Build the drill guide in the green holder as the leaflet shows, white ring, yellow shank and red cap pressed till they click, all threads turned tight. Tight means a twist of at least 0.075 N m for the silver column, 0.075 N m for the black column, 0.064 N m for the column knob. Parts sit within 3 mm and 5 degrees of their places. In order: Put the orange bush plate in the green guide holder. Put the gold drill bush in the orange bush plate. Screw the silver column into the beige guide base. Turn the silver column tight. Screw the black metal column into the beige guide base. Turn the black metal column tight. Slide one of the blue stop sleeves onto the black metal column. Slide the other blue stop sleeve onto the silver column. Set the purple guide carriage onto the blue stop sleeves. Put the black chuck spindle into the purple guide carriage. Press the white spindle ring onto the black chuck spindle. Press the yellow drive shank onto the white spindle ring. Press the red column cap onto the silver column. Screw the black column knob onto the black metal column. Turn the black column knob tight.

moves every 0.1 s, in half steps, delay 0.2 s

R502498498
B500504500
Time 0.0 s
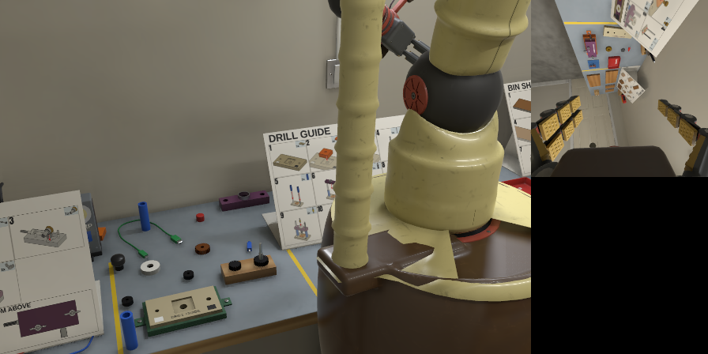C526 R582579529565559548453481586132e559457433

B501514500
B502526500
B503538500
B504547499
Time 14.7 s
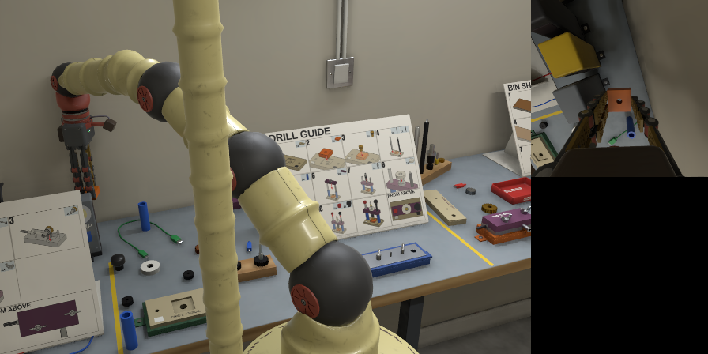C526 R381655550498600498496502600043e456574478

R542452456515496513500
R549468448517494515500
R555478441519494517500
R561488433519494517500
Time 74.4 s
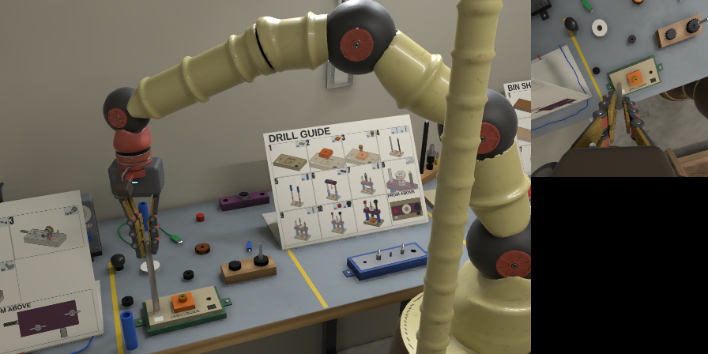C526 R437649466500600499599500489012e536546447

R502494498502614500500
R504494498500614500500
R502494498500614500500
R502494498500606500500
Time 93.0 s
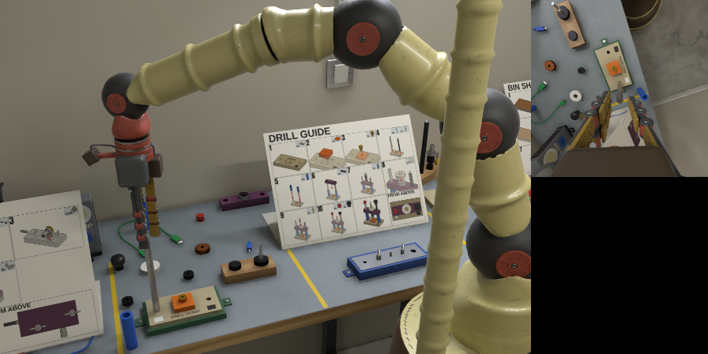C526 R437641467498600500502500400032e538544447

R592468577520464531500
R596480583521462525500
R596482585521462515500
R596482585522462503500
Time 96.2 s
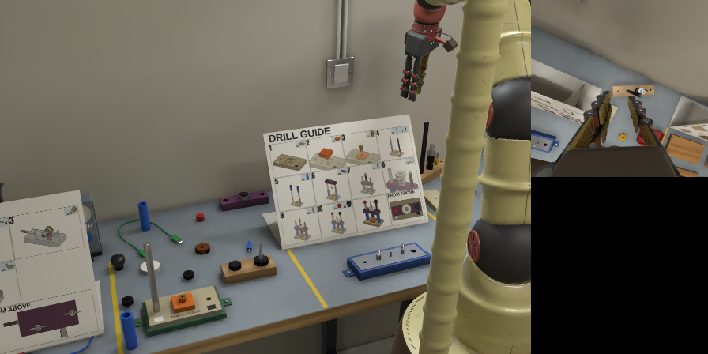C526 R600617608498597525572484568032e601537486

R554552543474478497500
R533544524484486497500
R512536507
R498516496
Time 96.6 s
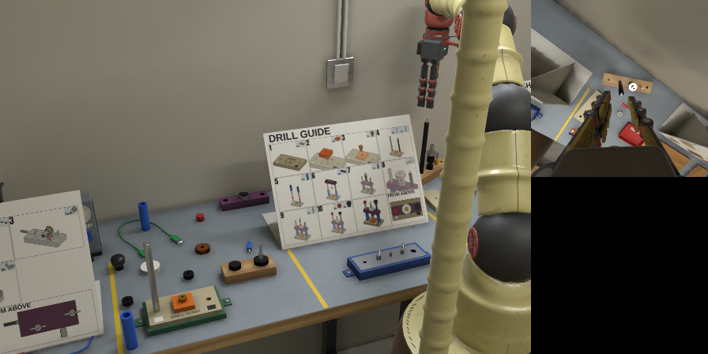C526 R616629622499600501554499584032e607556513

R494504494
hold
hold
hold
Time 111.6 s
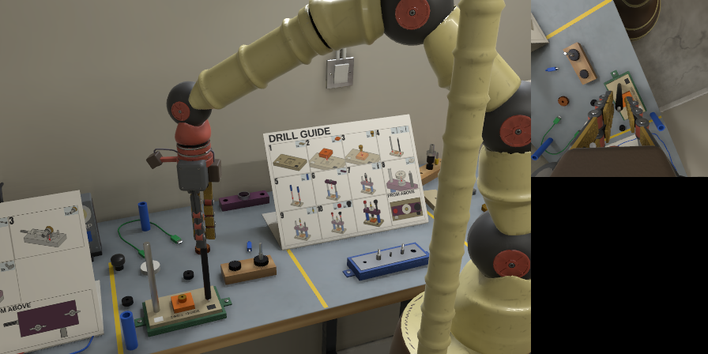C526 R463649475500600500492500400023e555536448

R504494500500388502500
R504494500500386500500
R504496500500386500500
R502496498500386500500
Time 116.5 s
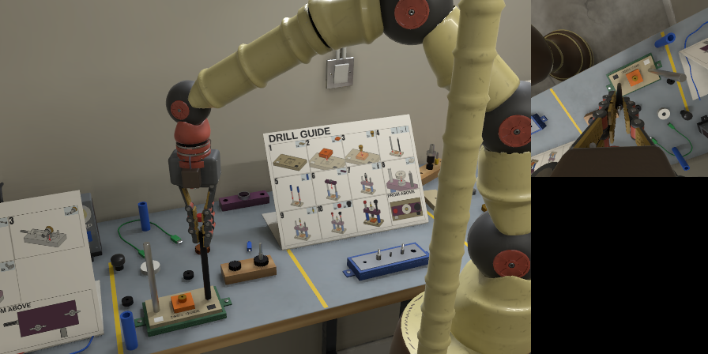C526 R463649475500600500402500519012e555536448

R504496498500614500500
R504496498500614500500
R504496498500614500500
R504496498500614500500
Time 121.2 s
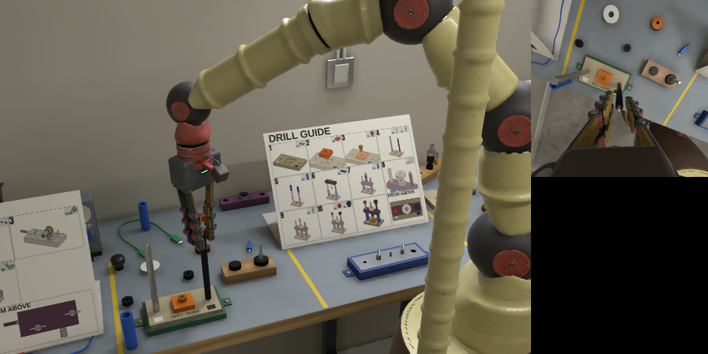C526 R463649475500600500572500570023e555535448

R502498500500386500500
R502498498500386500500
R502496498500386500500
R502496498500388500500
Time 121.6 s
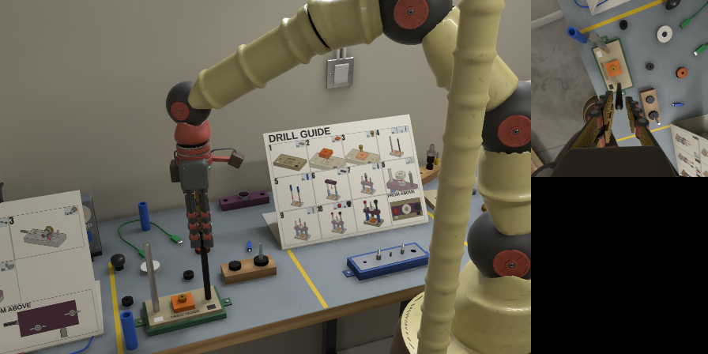C526 R463649475500600500485500599023e555535448

R502496498500388500500
R502496498500386502500
R502496498500386502500
R504496498500386500500
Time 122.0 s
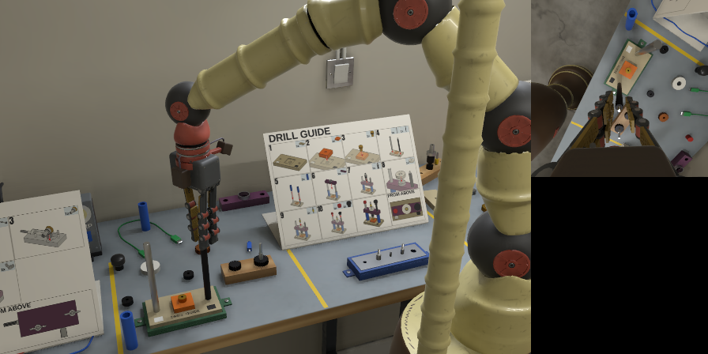C526 R463649475500600500417500555023e555536448

R504496498500386500500
R502496498500386500500
R504498498500386500500
R504496498500386500500
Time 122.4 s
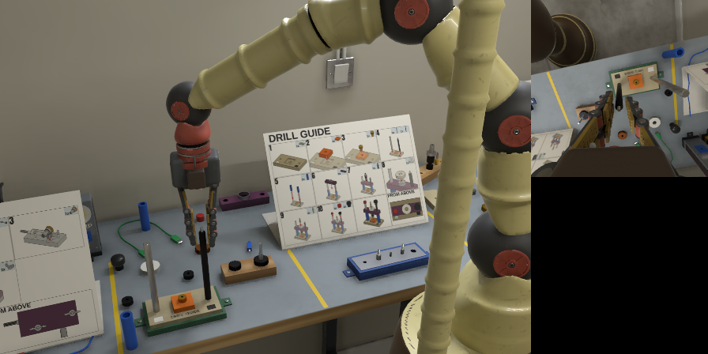C526 R463649475500600500403500474023e555535448

R504496498500394500500
R502496498500434502500
R502496498500476502500
hold
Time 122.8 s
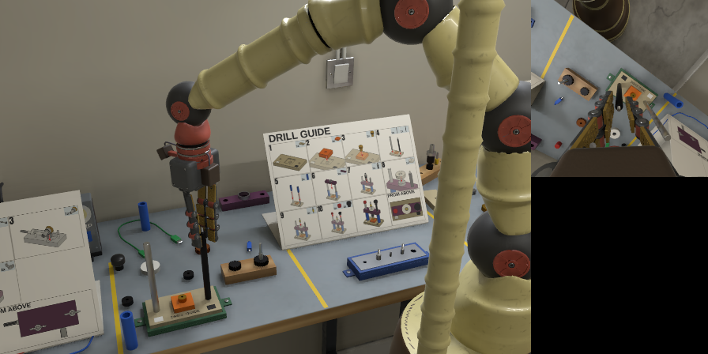C526 R463649475500600500450500414023e555535448

R502496500500500500500
hold
R504498500500500500484
R504496498
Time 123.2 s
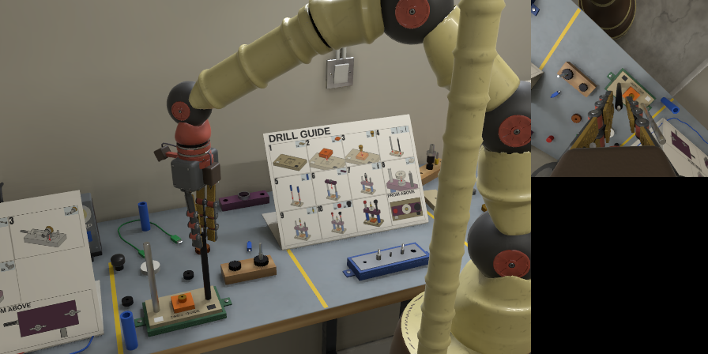C526 R463649475500600500454500411023e555535448

hold
hold
hold
hold
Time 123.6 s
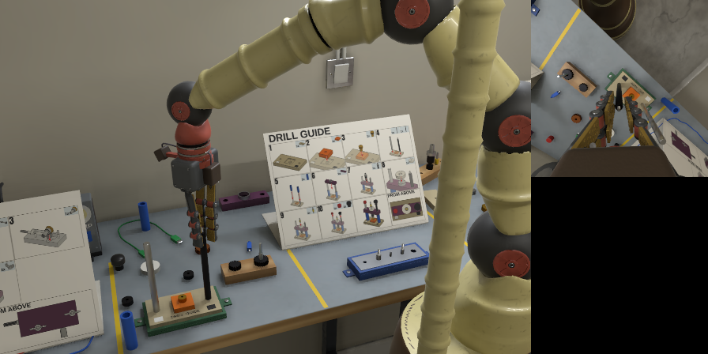C526 R463649475500600500454500411016e555535448

hold
hold
hold
hold
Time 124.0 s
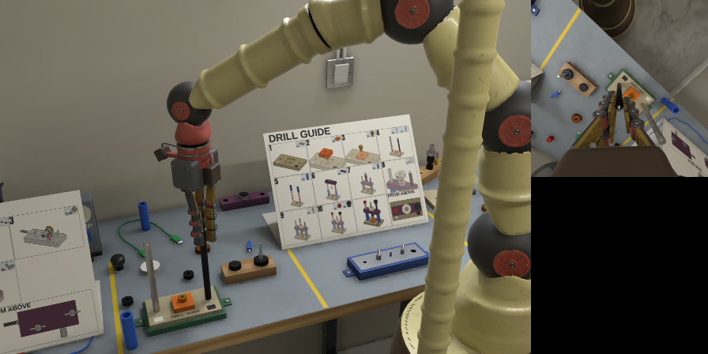C526 R463649475500600500454500411012e555535448

R502496498500508500500
R502496498500548500500
R502498500500590500500
R502498500500610500500
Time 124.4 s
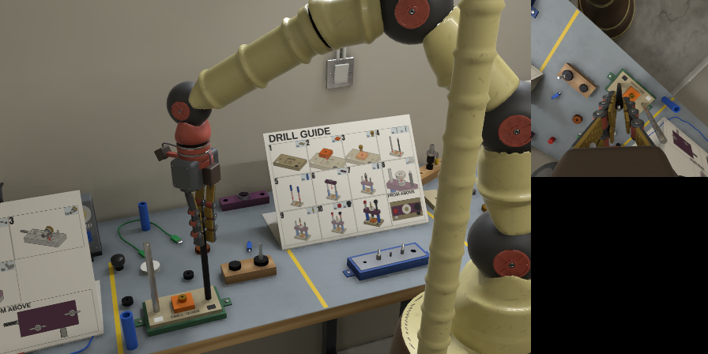C526 R463649475500600500448500414012e555535448

R502498500500612500500
R502498500500612500500
R502498500500614500500
R502498498500614500500
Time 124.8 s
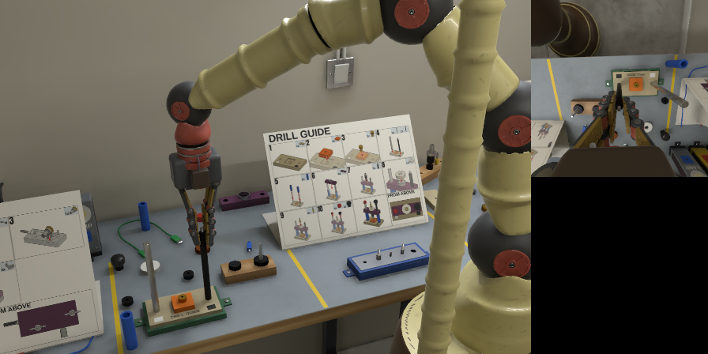C526 R463649475500600500403500477012e555535448

R504498498500614500500
R504498500500614500500
R502498500500614500500
R502498498500614500500
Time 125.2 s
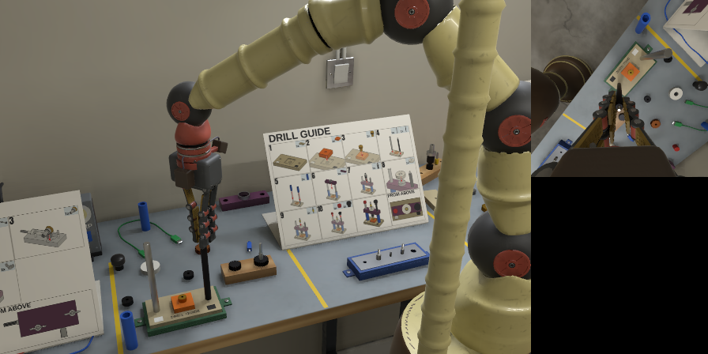C526 R463649475500600500418500558012e555535448

R504498498500614500500
R504498498500614500500
R504498498500614500500
R504498498500614500500
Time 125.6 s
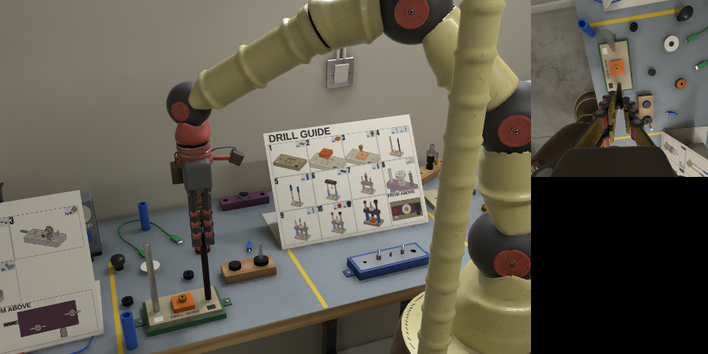C526 R463649475500600500478500598012e555535448

R504498498500614500500
R504498498500614500500
R504498498500614500500
R502498498500614500500
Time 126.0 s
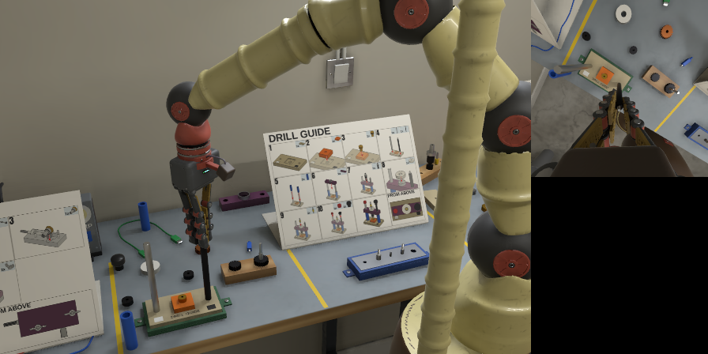C526 R463649475500600500567500575012e555535448

R502498498500612500500
R502498498500612500500
R502498498500614500500
R502498498500614500500
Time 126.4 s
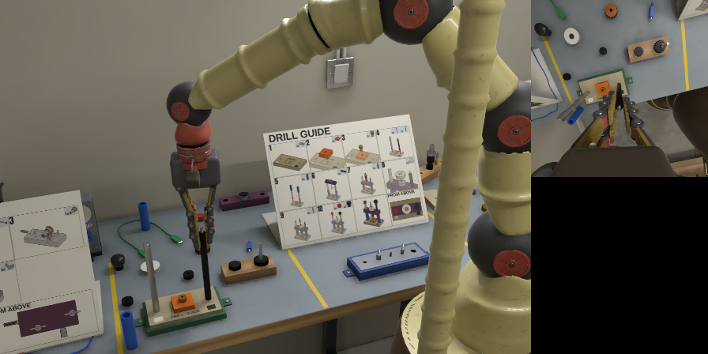C526 R463649475500600500600500501012e555535448

R502498498500614500500
R502498498500614500500
R502498498500614500500
R502498498500614500500
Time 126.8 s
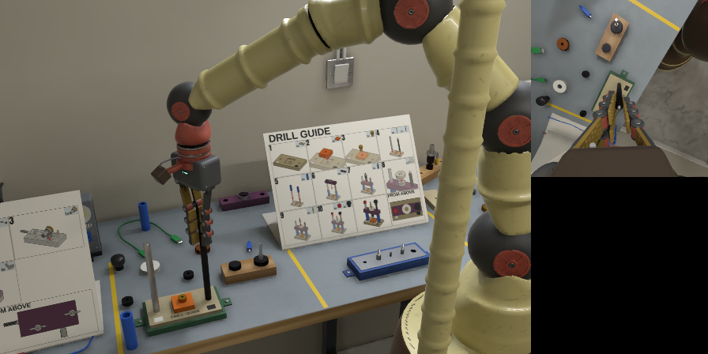C526 R463649475500600500567500426012e555535448

R502498498500606500500
R502496498500566500500
R502496498500524500500
hold
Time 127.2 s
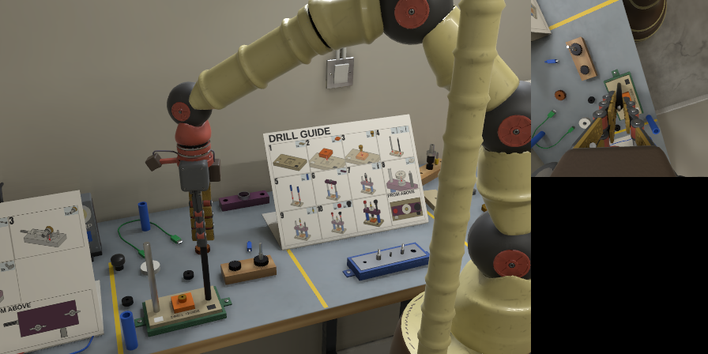C526 R463649475500600500495500400012e555535448

hold
R504496500500500500511
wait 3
R502496498
hold
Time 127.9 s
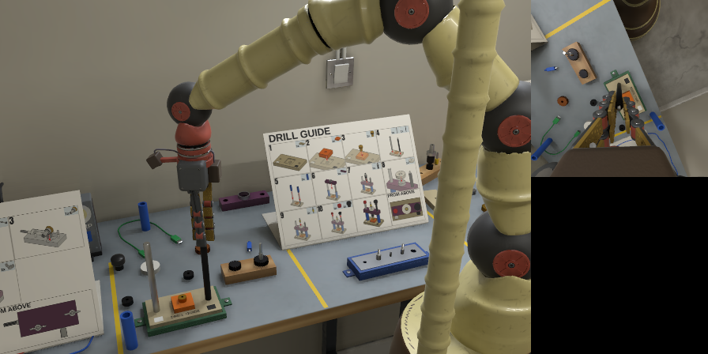C526 R463649475500600500491500400012e555535448

R502498498500494500500
R504498498500460500500
R504498500500422500500
R504496500500402500500
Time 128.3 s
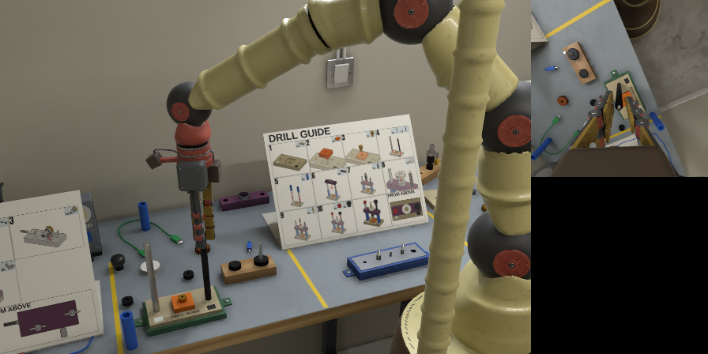C526 R463649475500600500492500400023e555535448

R504496498500400502500
R504498498500400502500
R504498498500398500500
R502496500500398500500
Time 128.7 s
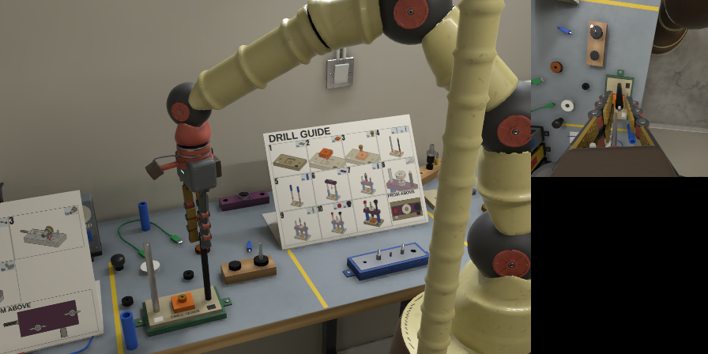C526 R463650475500600500554500416023e555535448

R502496500500400500500
R502496500500400500500
R502496500500400500500
R504496500500400500500
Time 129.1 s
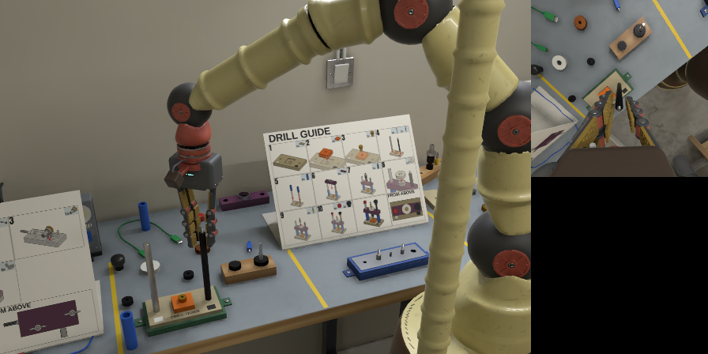C526 R463650475500600500597500475023e555535448

R504498498500406500500
R504498498500440500500
R502496498500478500500
hold
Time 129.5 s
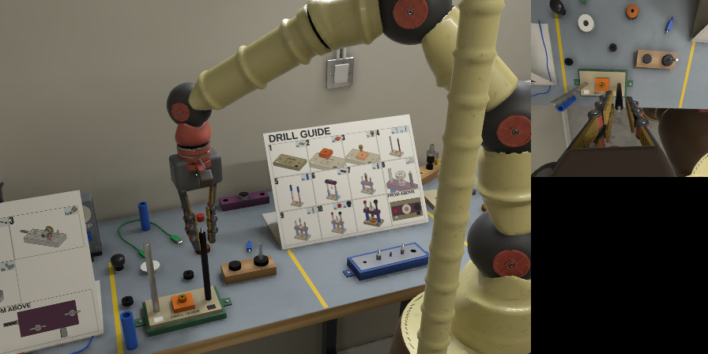C526 R463650475500600500589500546023e555535448

hold
R504498500500500500487
hold
hold
R502496498
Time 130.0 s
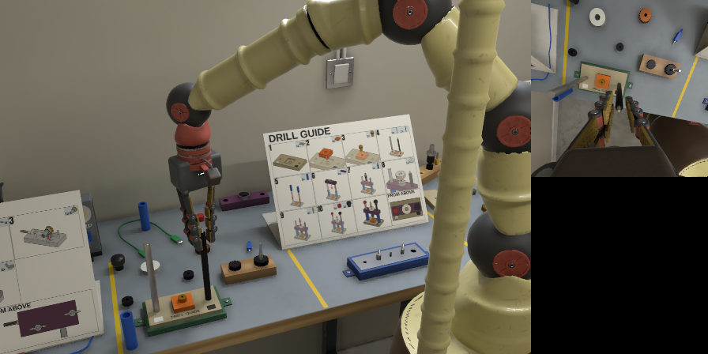C526 R463650475500600500584500554023e555536448

hold
hold
R504496498500500502496
R504496498500500502496
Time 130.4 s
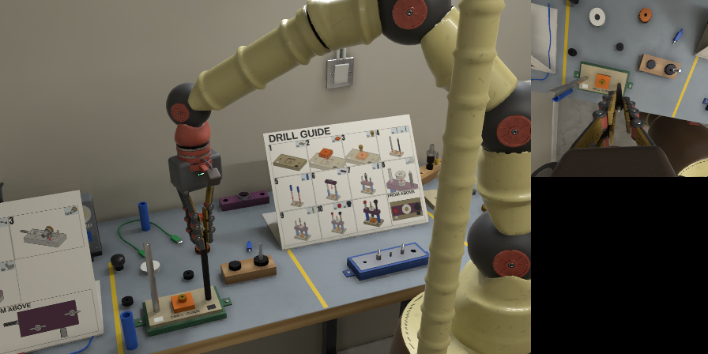C526 R463650475500600500584500554012e554536448

R502496498500506500500
R502496498500538500500
R502496498500572500500
R502496498500588500500
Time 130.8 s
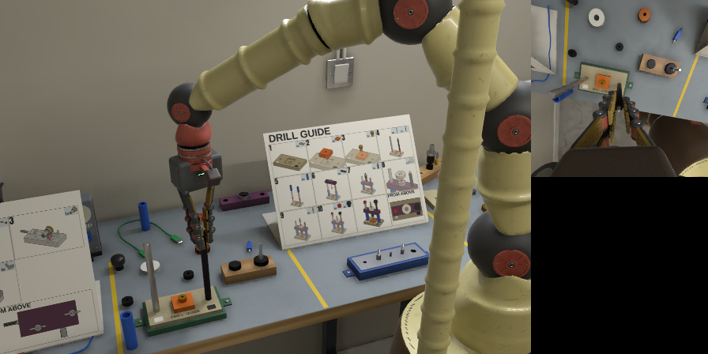C526 R463650475500600500586500550012e555535448

R502496498500590500500
R502496498500590500500
R502496498500590500500
R502496498500590500500
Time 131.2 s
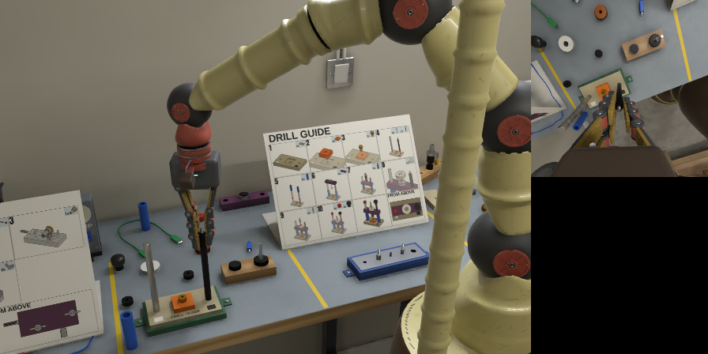C526 R463650475500600500600500497012e555536448

R502496498500588500500
R502494498500578500500
R502494498500568500500
R502496498502562500500
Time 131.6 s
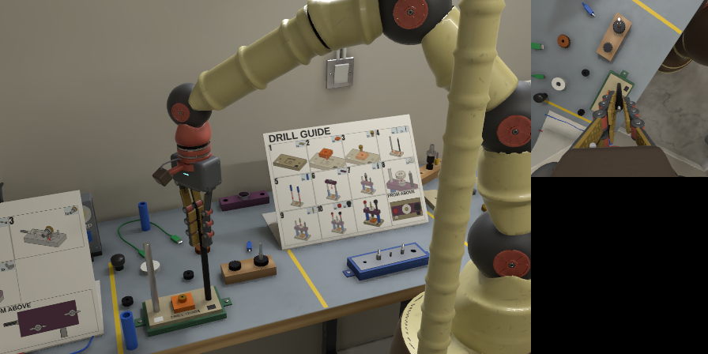C526 R463650475500600499572499431012e555536448

R502496500502560502500
R502496500500562502500
R502496500500562500500
R502496500500562500500
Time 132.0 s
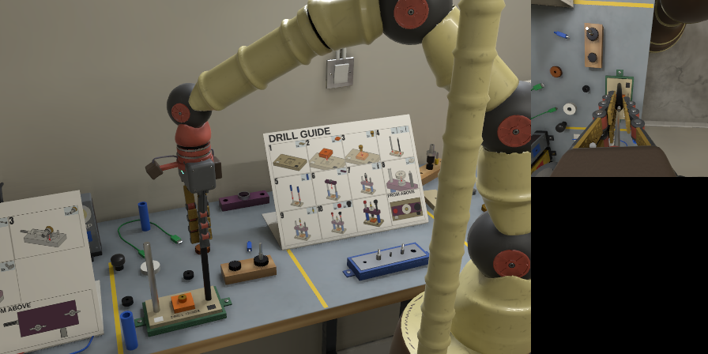C526 R463650475500600500534500406012e555535448

R502496498500558500500
R502496498500536502500
hold
hold
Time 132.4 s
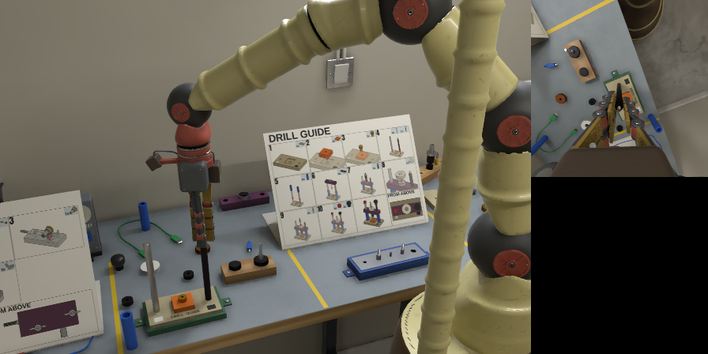C526 R463650475500600499493499400012e555535448

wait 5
R502496498500500500512
hold
hold
hold
R502496498
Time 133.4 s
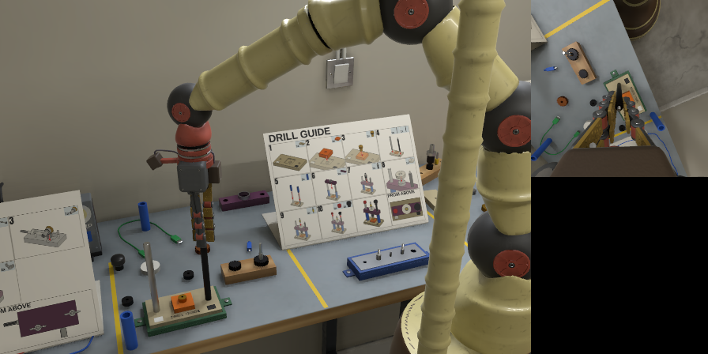C526 R463650475500600500491500400012e555535448

hold
hold
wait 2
R504486498500500500520
R504472498
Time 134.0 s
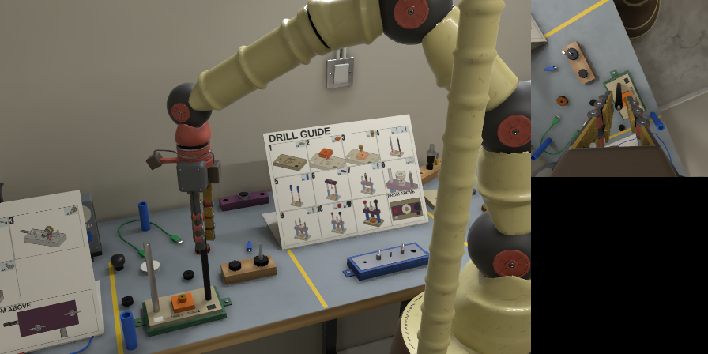C526 R463650475499600500491500400024e555535448

R502450500
R500436502502498502500
R491430520506482508500
R478436539509464516500
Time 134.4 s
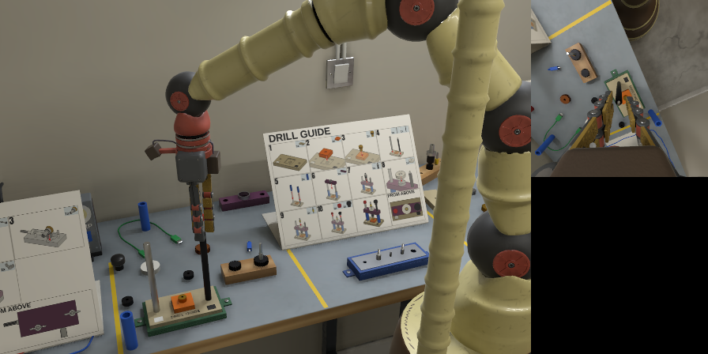C526 R463643475499600500491500400025e557534447

R467456556513450521500
R461478564519442523500
R459498568523436521500
R460512570525436519500
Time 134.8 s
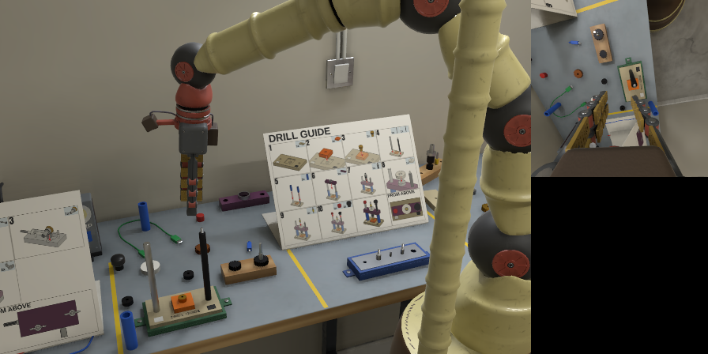C526 R457632484486599505519508402044e561532447

R460522570527436513500
R460526572528436509500
R456526572528436503500
R458528574528436497500
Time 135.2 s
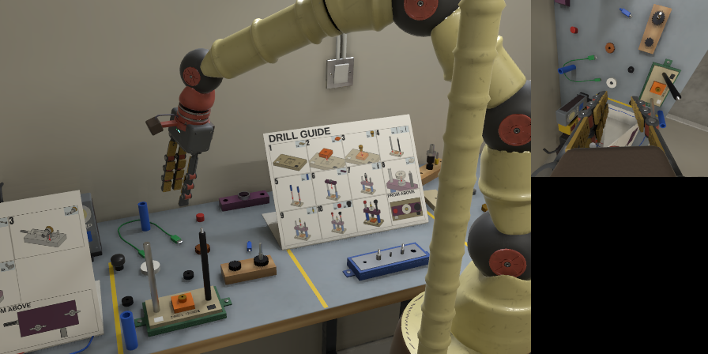C526 R448635499471595512559528425044e560533451

R458528574528434493500
R458528576528434491500
R458528576528436491500
R458528574529436489500
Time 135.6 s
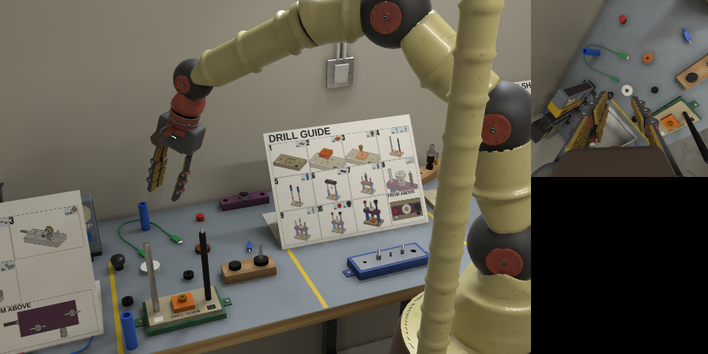C526 R438642515467593515587536467044e551539459

R458528574529436489500
R460528574529436489500
R458528574529436487500
R458528574527434487500
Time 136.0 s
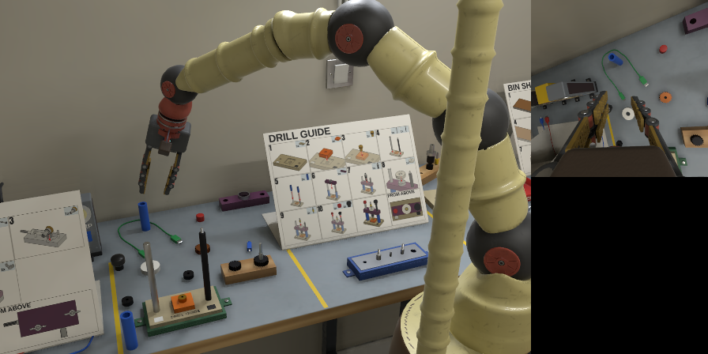C526 R428648532467593518594530518044e540548468

R458530574527436487500
R460530574527438487500
R465532566525444487500
R471536553520452491500
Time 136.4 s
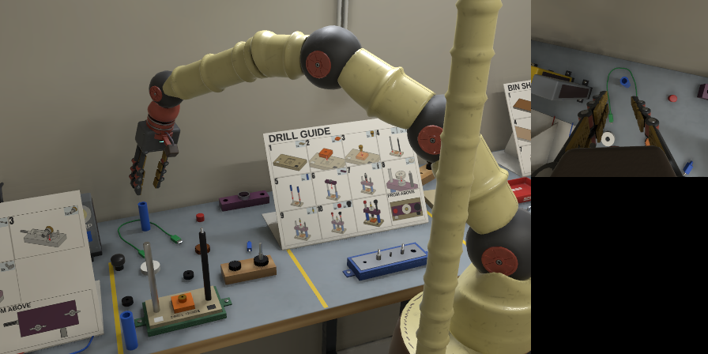C526 R419655548467592520576513564044e529561479

R485534529512472495500
R496526508
R502510498
R504500496500500502500
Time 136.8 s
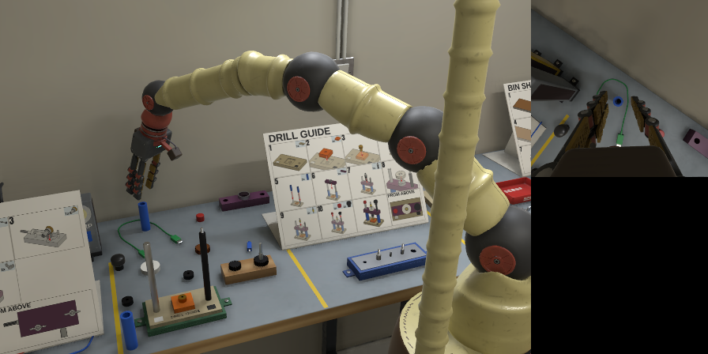C526 R413663558468593521555500584044e522574486

R504496498
hold
hold
hold
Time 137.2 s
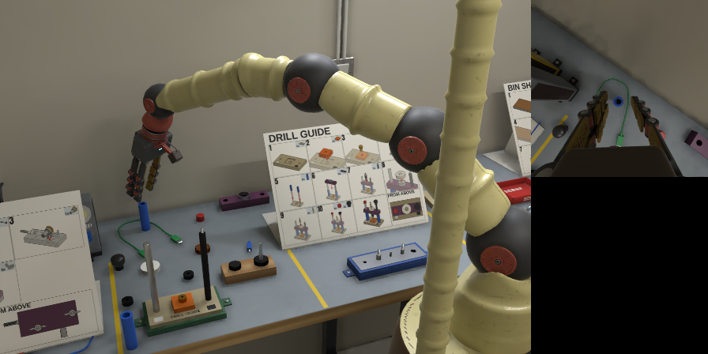C526 R413664557468592521555500584044e522574486

R502506494
R502522492
R502544494
R502556496
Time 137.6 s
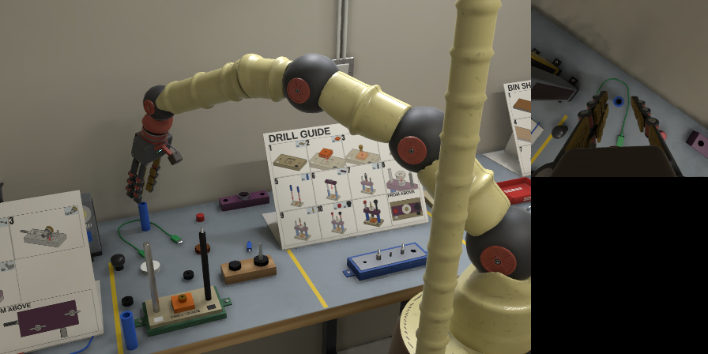C526 R413665557468592521555500584044e522575486

R504550496
R504530496
R504508498
R504500498
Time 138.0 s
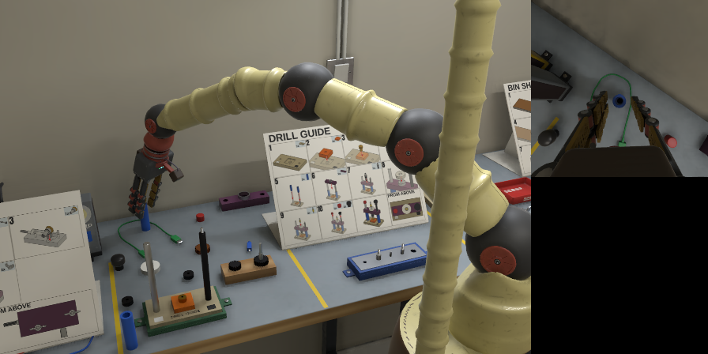C526 R413677557468592521555500583044e520579487

hold
hold
R504496498500500500469
hold
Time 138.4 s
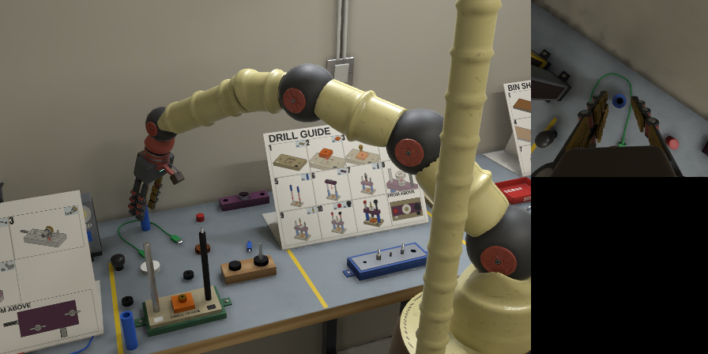C526 R413678556468592521555500584044e520579487

hold
hold
R502496498
hold
hold
